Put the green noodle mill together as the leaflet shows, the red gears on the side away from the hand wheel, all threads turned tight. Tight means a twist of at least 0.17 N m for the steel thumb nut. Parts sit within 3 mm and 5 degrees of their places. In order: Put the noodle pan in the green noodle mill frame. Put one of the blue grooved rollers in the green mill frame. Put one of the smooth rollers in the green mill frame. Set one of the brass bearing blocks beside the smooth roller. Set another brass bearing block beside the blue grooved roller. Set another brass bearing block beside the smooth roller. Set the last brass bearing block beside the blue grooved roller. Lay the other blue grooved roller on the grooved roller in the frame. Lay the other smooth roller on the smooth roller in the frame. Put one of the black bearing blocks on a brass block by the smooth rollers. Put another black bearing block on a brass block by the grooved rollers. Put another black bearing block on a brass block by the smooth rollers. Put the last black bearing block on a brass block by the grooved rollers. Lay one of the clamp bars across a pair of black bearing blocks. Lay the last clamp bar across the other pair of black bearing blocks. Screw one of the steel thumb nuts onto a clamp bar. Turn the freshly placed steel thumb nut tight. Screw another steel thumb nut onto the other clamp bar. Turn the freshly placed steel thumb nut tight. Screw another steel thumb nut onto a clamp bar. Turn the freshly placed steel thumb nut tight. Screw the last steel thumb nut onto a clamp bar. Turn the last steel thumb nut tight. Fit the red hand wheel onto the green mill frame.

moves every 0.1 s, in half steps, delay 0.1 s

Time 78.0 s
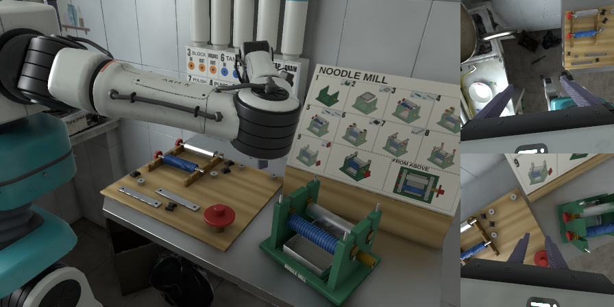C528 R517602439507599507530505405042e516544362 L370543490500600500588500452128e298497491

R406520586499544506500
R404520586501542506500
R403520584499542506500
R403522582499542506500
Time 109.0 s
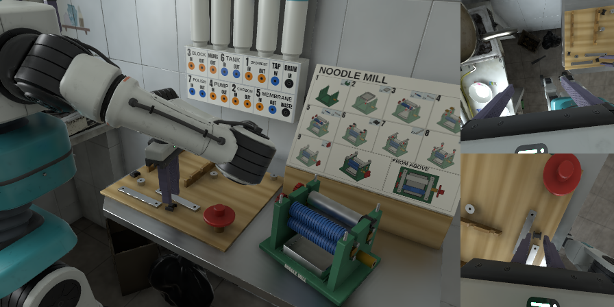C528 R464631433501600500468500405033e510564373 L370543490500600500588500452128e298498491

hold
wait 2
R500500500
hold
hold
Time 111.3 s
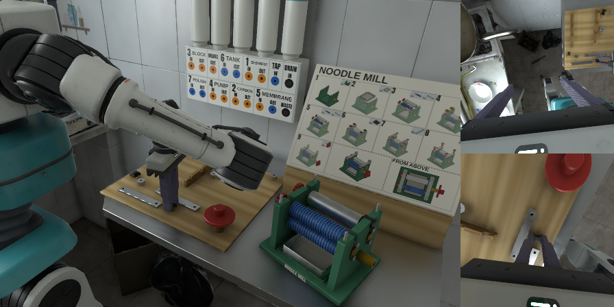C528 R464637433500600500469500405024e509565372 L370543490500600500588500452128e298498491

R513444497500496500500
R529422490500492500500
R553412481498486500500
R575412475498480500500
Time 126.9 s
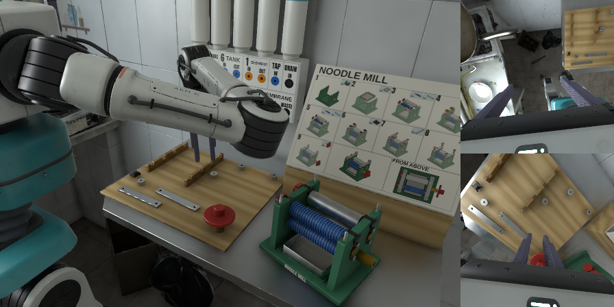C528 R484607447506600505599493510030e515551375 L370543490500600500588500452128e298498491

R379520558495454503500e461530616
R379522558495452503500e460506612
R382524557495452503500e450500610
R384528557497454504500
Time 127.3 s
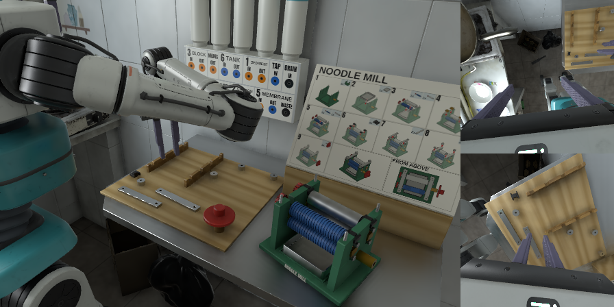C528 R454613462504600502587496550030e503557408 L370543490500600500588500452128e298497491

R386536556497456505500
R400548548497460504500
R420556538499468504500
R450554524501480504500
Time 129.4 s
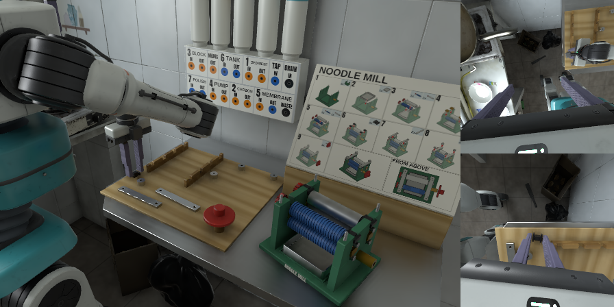C528 R429636474500600500563500577030e484567424 L370543490500600500588500452128e298497491

hold
hold
hold
hold
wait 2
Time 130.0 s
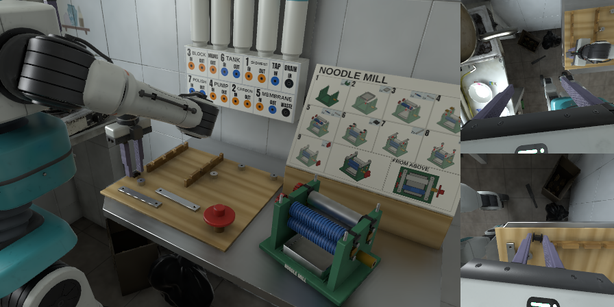C528 R429636474500600500563501577030e485567424 L370543490500600500588500452128e298497491

hold
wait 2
R500486500
R502466498
R516440491500506500500
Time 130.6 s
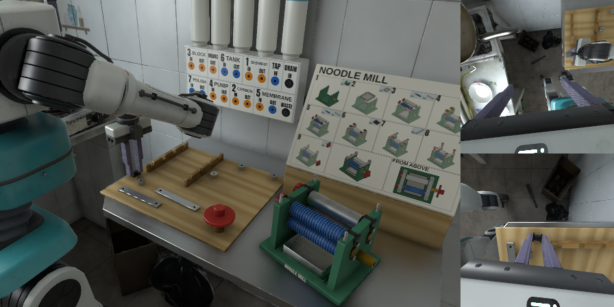C528 R429635474500600500563500577024e485566424 L370543490500600500588500452128e298497491

R533422478500516500500
R561420462500528500500
R585428446498536500500
R598442435498542500500
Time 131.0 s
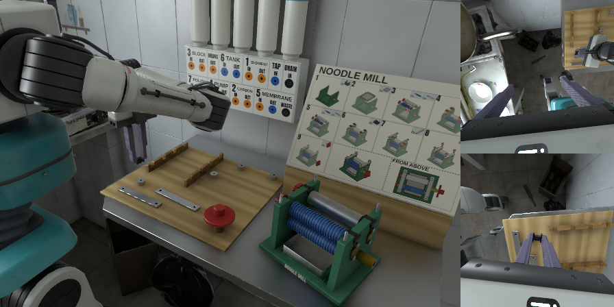C528 R436620469499600501572500569024e493560420 L370543490500600500588500452128e298497491

R604454432498548500500
R609464431498550500500
R611472429496548499500
R609474427498548500500
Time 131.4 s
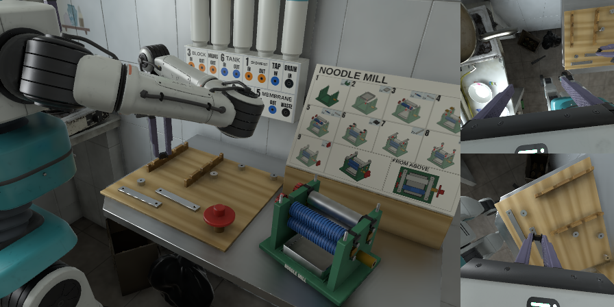C528 R462608453499600501593500536024e511552392 L370543490500600500588500452128e298498491

R609472429498550500500
R609470429498548498500
R609472429498548498500
R609472431498548500500
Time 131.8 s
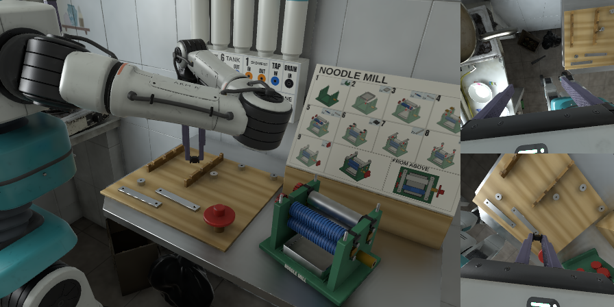C528 R487601436500600501600500499024e516543364 L370543490500600500588500452128e298498491

R609472431498548500500
R609472429500548500500
R607472431500548500500
R609478431498548498500
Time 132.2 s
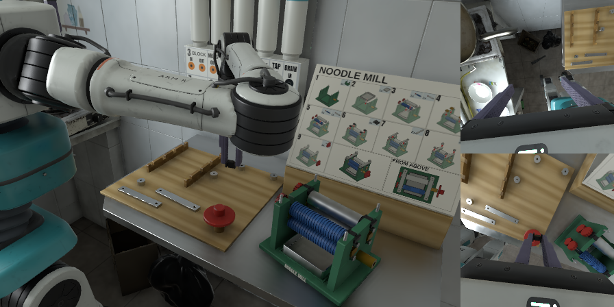C528 R508596423499600501594501466024e513535348 L370543490500600500588500452128e298498491

R609488431498548498500
R595506438500542498500
R576522451500534498500
R549532470498522498500
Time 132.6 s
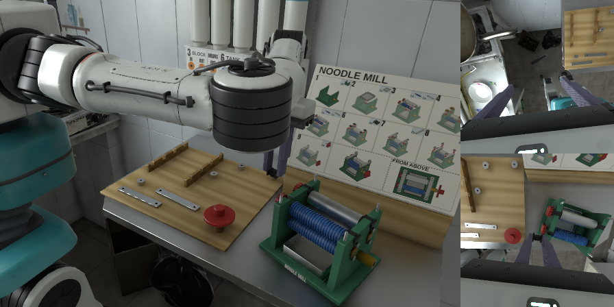C528 R533594406500600501574501433024e508527335 L370543490500600500588500452128e298498491

R524536485498510500500
R507530495500504500500
R500518500
hold
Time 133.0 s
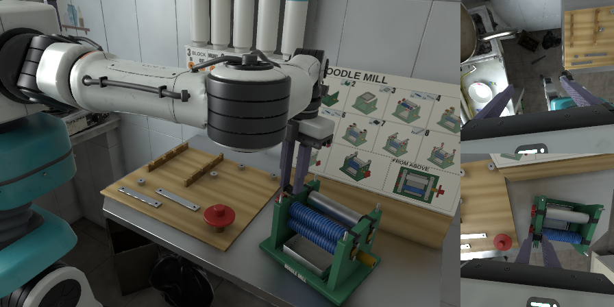C528 R538600403500600500569500427024e508527335 L370543490500600500588500452128e298497491

R500502500
hold
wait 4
R500508500
R500516500
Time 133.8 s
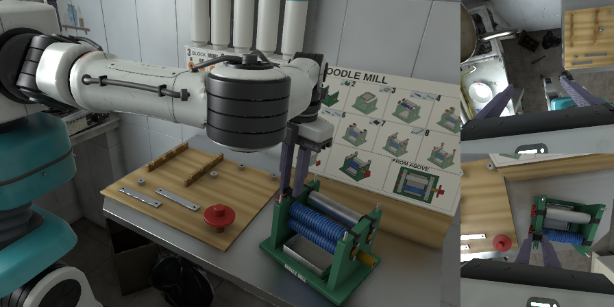C528 R538601403500600500569500427024e508527335 L370543490500600500588500452128e298497491

R500522500
R500522500
R500514500
hold
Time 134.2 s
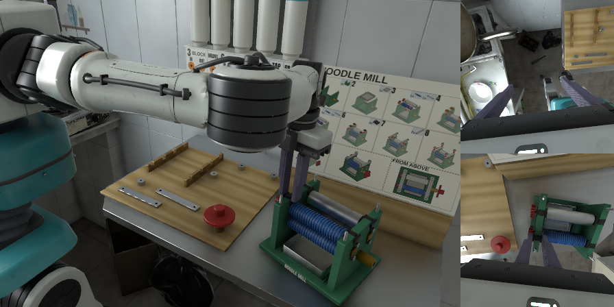C528 R538606403500600500569500427024e508527335 L370543490500600500588500452128e298497491

hold
R500500500
R500500500498500498510
R500500500498500498509
R500500500500500500500
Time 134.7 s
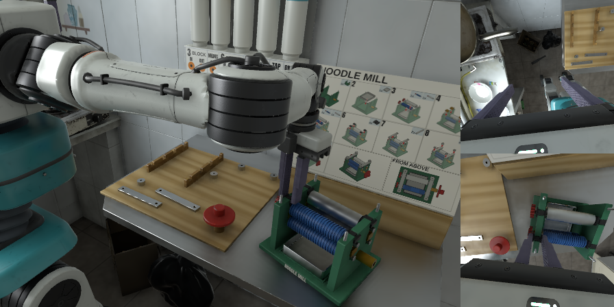C528 R538606403501600500569499427024e508527335 L370543490500600500588500452128e298497491

hold
hold
hold
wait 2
R500484502
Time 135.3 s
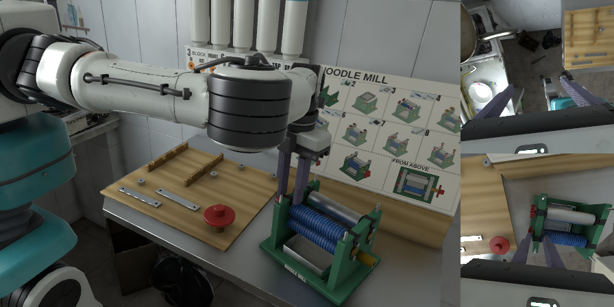C528 R538606403501600500569500427033e508527335 L370543490500600500588500452128e298497491

R497468504500502500500
R488462516500508500500
R478464534500518500503
R461486559500530500500
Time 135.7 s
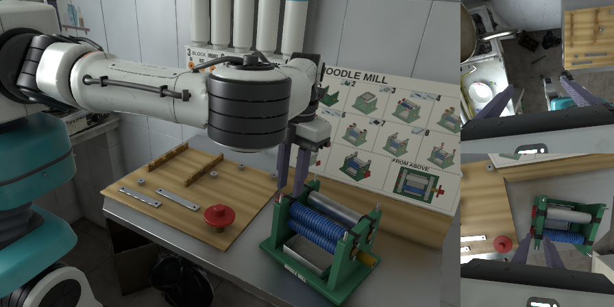C528 R537600405501600500567500425033e508527335 L370543490500600500588500452128e298497491

R443512578500542500500
R418530579500552500500
R399538571500558500500
R387540560500560500500e515532556
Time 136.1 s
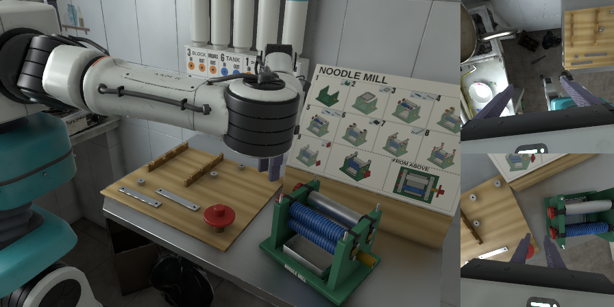C528 R521603422501600500536500407036e514537349 L370543490500600500588500452128e298497491

R383538553500562500500
R381538549502562500500
R379542542502562502500
R382548538500562502500
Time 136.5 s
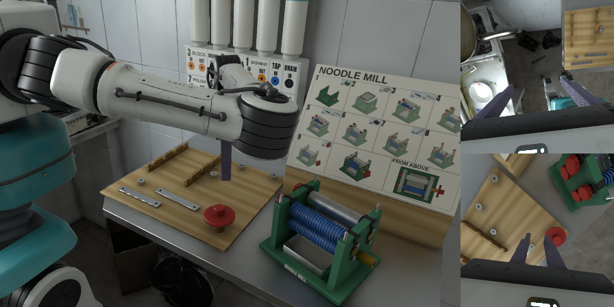C528 R498610433501600500496500400036e515543360 L370543490500600500588500452128e298497491

R387554540500558500500
R401562534502550500500
R421566526502540502500
R452560514502526502500
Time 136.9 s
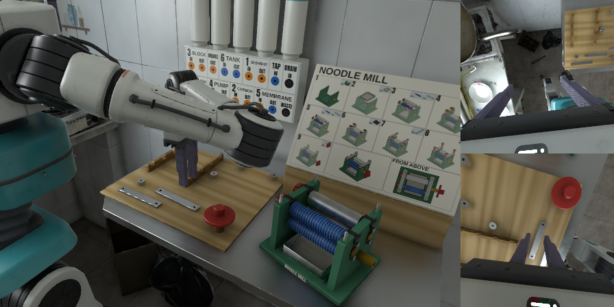C528 R473622441501600500455500411036e512558377 L370543490500600500588500452128e298497491

R480550508500512500500
R493532503500504500500
R498518500
hold
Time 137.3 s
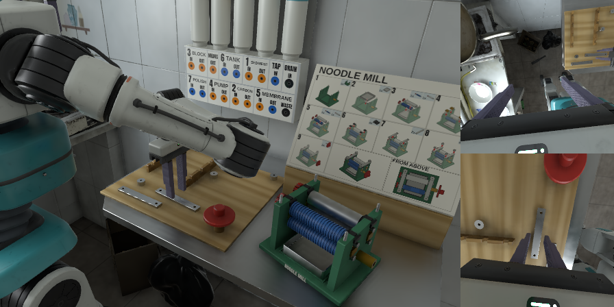C528 R466634443500600500444500417036e508565381 L370543490500600500588500452128e298497491

R502502500
hold
hold
hold
R500510500
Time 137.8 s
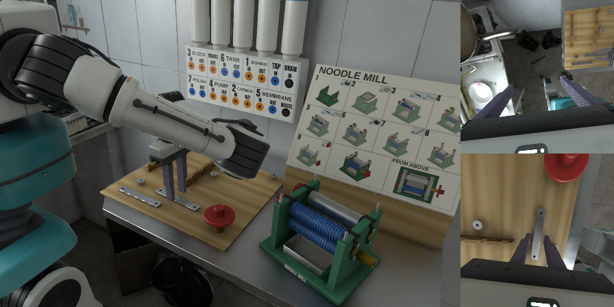C528 R467634443500600500444500417036e508565381 L370543490500600500588500452128e298498491

R502518500
R500518500
R500514500
hold
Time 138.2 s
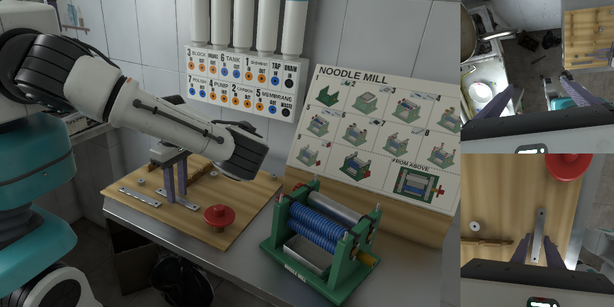C528 R467638443500600500444500417036e508566381 L370543490500600500588500452128e298498491

hold
R500500500500500500464
hold
hold
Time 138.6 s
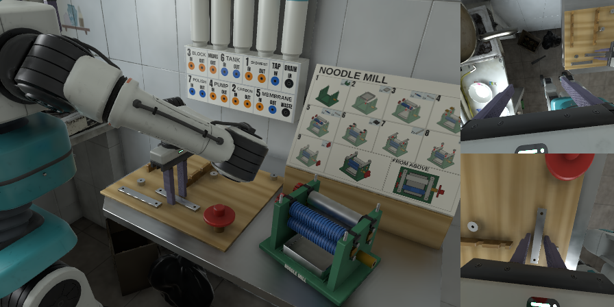C528 R467638443500600500444500417026e508566381 L370543490500600500588500452128e298498491

hold
hold
hold
R500486500
R502468498500498500500
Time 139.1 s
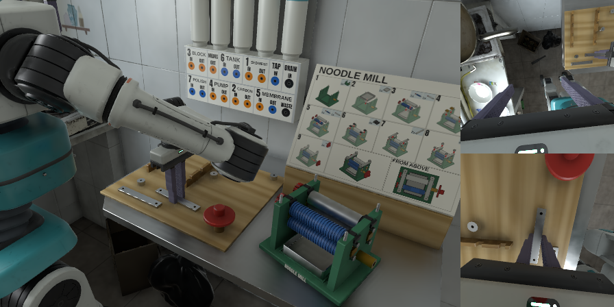C528 R467637443500600500444500417021e508566381 L370543490500600500588500452128e298498491

R512440492500496500500e518466494
R526418485500492500500
R549410471500482500500
R568412459500474500500
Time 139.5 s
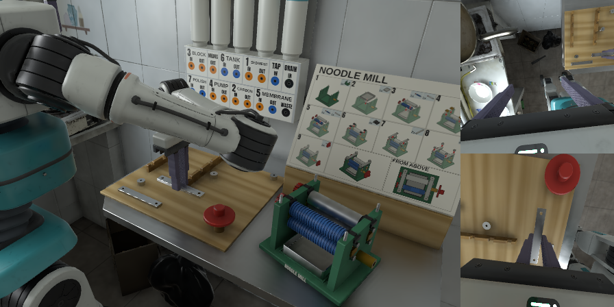C528 R473621439500600500450500413021e513556376 L370543490500600500588500452128e298497491

R582422450500468500500
R591432446498466500500
R596442443498466500500
R598450441500464500500
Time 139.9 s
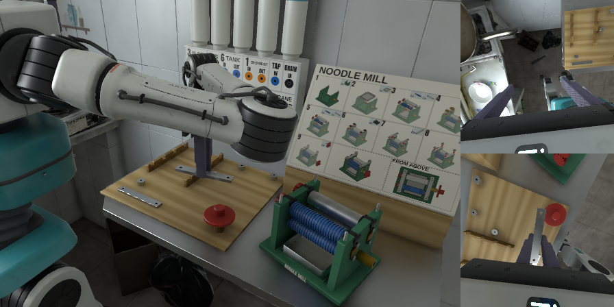C528 R490607429500600500471500404021e515545361 L370543490500600500588500452128e298498491

R601454439500462500500
R603458438500460500500
R605464438498460500500
R605468438498460498500
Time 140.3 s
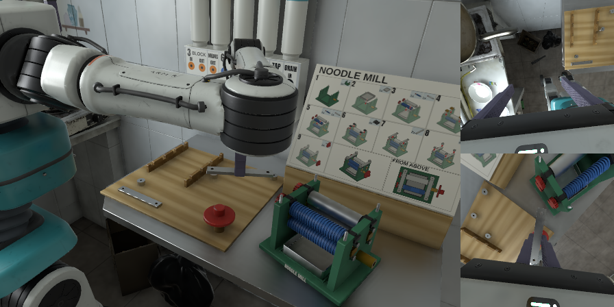C528 R513597415499600500500500400021e511532342 L370543490500600500588500452128e298498491

R605474436500460498500
R607480437500458498500
R607486437500458498500
R608492435500458498500
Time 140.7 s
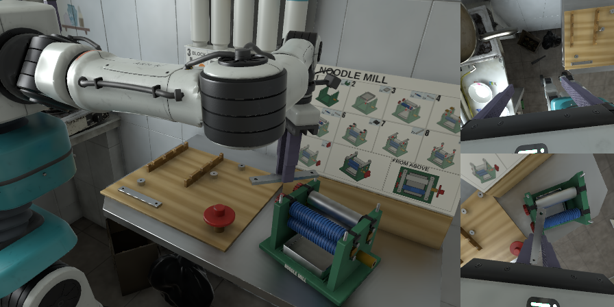C528 R540592400499600501534501406021e506524332 L370543490500600500588500452128e298498491

R610496435500458498500
R607502437498460498500
R596510445498464498500
R579516453498468498500
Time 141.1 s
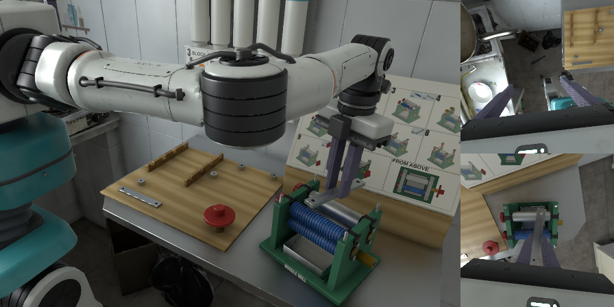C528 R561592387500600501557501418021e507525333 L370543490500600500588500452128e298498491

R553522470498478498500
R530526484498488498500
R511522494
R502514500500498500500
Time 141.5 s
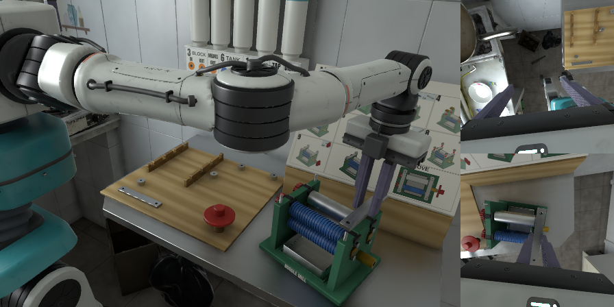C528 R571596381500600500568500427021e509529337 L370543490500600500588500452128e298498491

hold
R500502502
hold
hold
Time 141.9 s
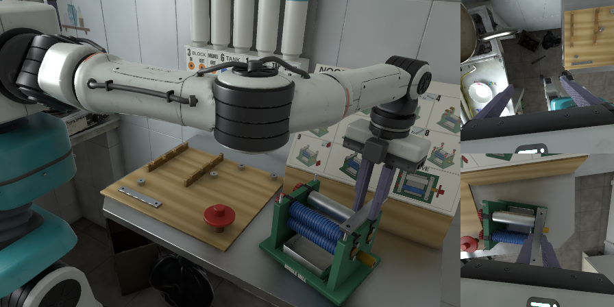C528 R571598381500600500569500427021e510529338 L370543490500600500588500452128e298497491

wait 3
R498500500
R498502498
R500506498
R500510500
R500516500
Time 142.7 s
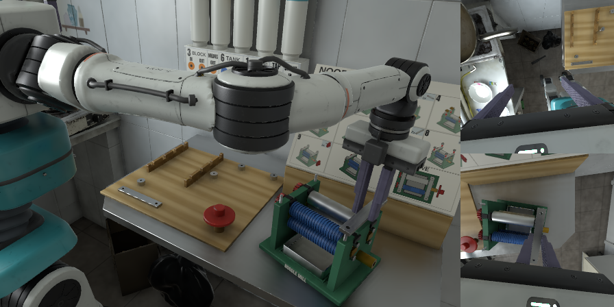C528 R571599381500600501569500427021e509529338 L370543490500600500588500452128e298497491

R500520500
R500520500
R498518500
R500510500
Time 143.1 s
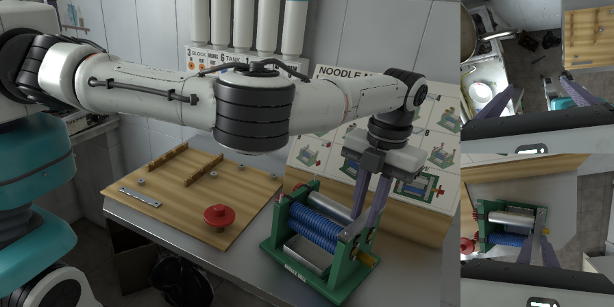C528 R571604381500600500569500427021e510529338 L370543490500600500588500452128e298497491

R500502500
hold
hold
R500504500500500500511
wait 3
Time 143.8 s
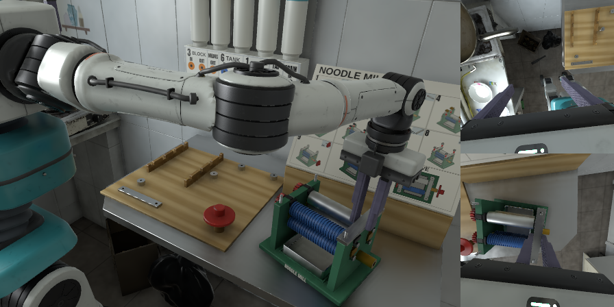C528 R571604381500600500569500427021e510529338 L370543490500600500588500452128e298497491

hold
hold
R500498500
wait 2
R500486502
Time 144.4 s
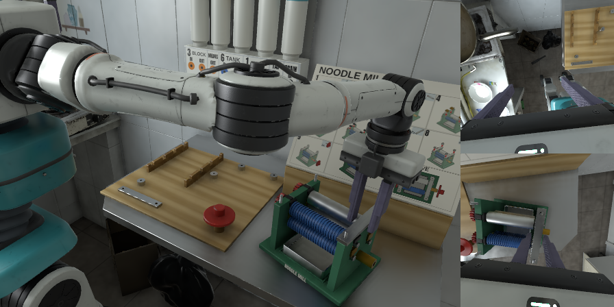C528 R571605381500600500569500427033e510529338 L370543490500600500588500452128e298497491

R495470505500498500500
R474462517500488500500
R450462532500478500500
R424470551500468500500
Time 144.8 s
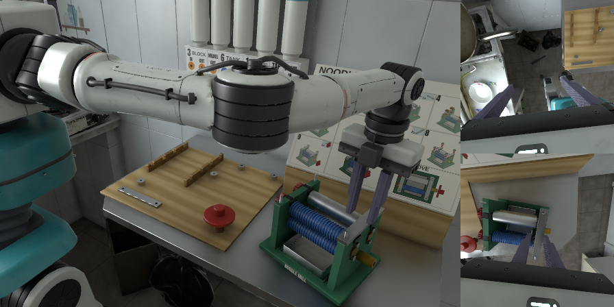C528 R569599383500600501572500430033e509528337 L370543490500600500588500452128e298497491

R404480568500460500500e493492484
R394490574500454502500e497504493
R390496575500452502503
R388502575500452502500
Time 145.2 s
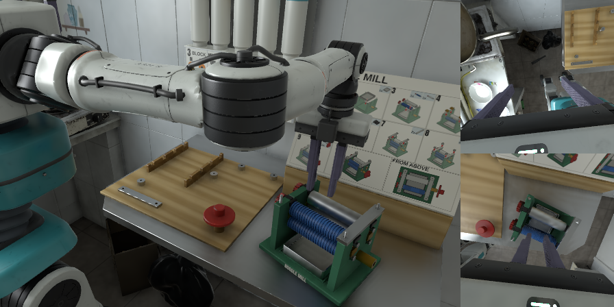C528 R549594396501600500589499454033e507526333 L370543490500600500588500452128e298498491

R388506575500452502500
R387512570500452502500
R384516567500452502500
R383520561500452502500
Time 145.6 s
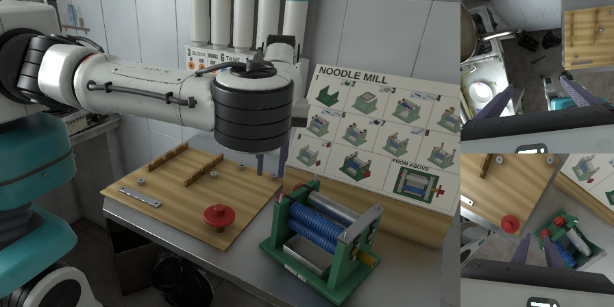C528 R521596414501600500600499494036e511532341 L370543490500600500588500452128e298497491

R383524559502452502500
R382528555502454502500
R381532551500454502500e515548583
R380536546500454502500e509548594
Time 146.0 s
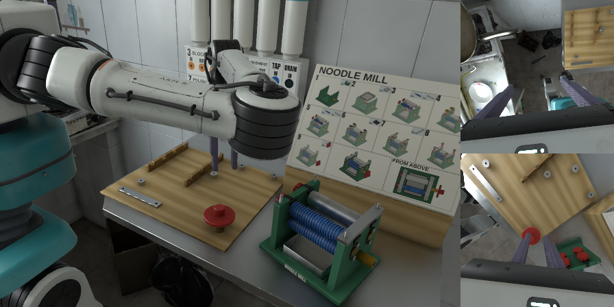C528 R494602427501600500595499531036e515542358 L370543490500600500588500452128e298497491

R380538544500454502500
R381542540500456502500
R382548538502456500500
R384554537502456500500
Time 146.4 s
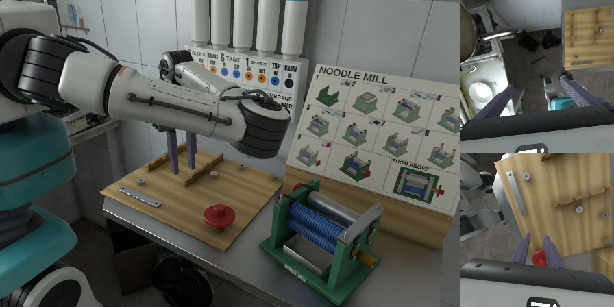C528 R467611436501600499579500562036e513555382 L370543490500600500588500452128e298498491

R389558534500458502500
R404566529500464502500
R423570525502472502500
R450560514502482502500
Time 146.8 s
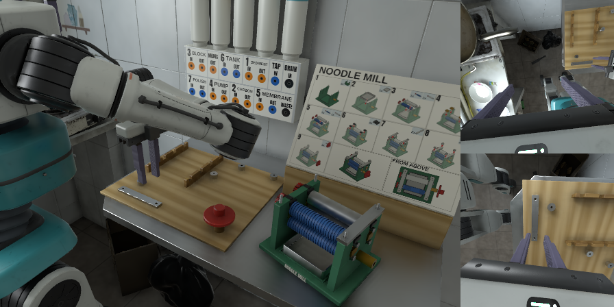C528 R446623443501600499559500581036e504565397 L370543490500600500588500452128e298497491

R478546508502492500500
R493532503
R500518500
R500508500
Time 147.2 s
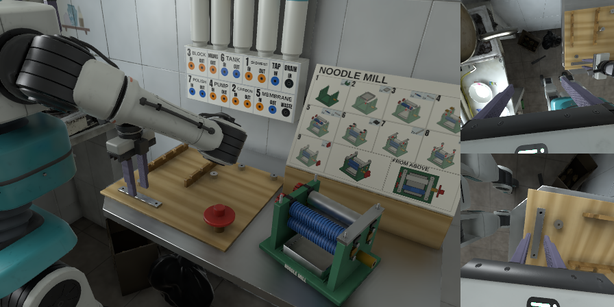C528 R439634445501600500551500586036e499571401 L370543490500600500588500452128e298498491

hold
hold
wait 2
R500508500
R498518500
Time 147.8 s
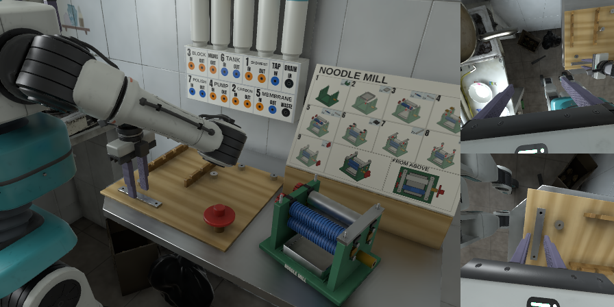C528 R439635445500600500552500586036e499571400 L370543490500600500588500452128e298498491

R498518500
R500512502
hold
R500502500
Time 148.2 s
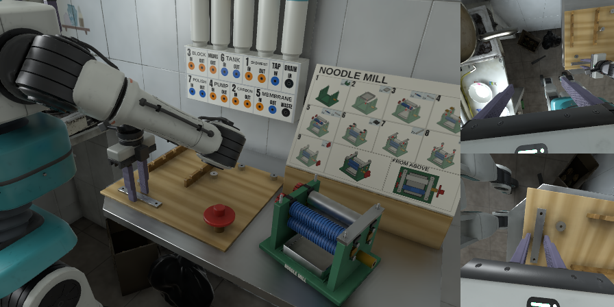C528 R439638445500600500552500586036e499572400 L370543490500600500588500452128e298498491

R500500498500500502465
hold
R500500500
hold
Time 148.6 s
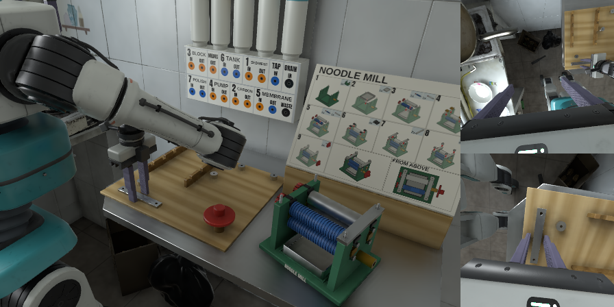C528 R439638445499600500552500586036e499572399 L370543490500600500588500452128e298498491

hold
hold
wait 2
R502486500
R507466497500496500500
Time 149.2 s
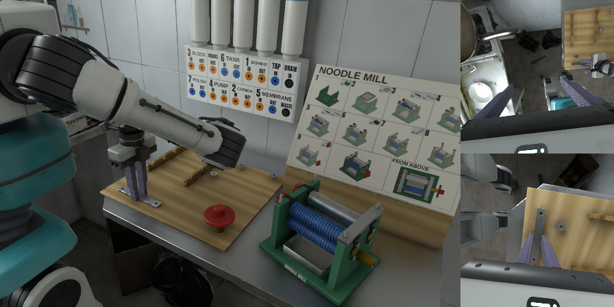C528 R439638445499600500552501586021e499572399 L370543490500600500588500452128e298498491

R533446491500488500500
R561434480500480500500
R591434468498470500500
R608442462498462500500
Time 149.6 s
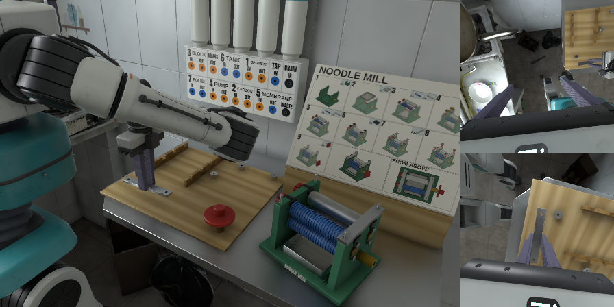C528 R449626442499600500541500591021e505565395 L370543490500600500588500452128e298498491

R619448460500458500500
R621452458500456500500
R621456458498456498500
R623458459498456498500
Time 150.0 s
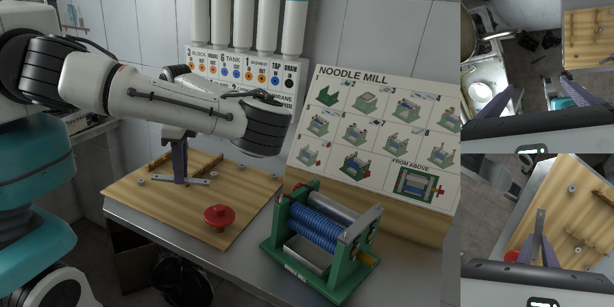C528 R475614432499600500510500600021e515549372 L370543490500600500588500452128e298498491

R623456460500456498500
R621456458500456498500
R621456458498456498500
R623456459498456500500
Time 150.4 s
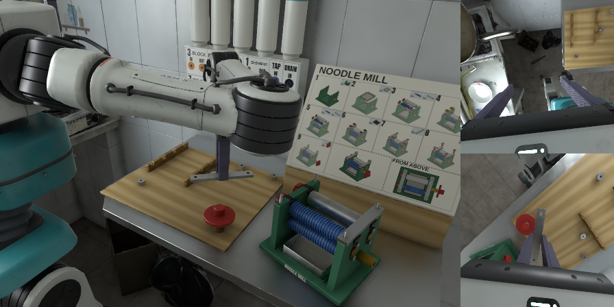C528 R503605423500600500477500597021e514537351 L370543490500600500588500452128e298498491

R623458459500456500500
R621460460500456498500
R612468462498458498500
R601478466498462498500
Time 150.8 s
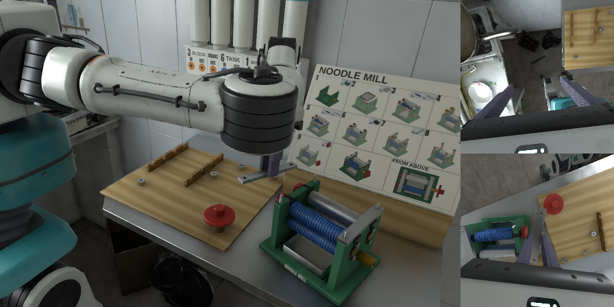C528 R530596414499600500446499584021e511531342 L370543490500600500588500452128e298498491

R575498475500472498500
R546512485500482498500
R520518494
R504514499498498498500
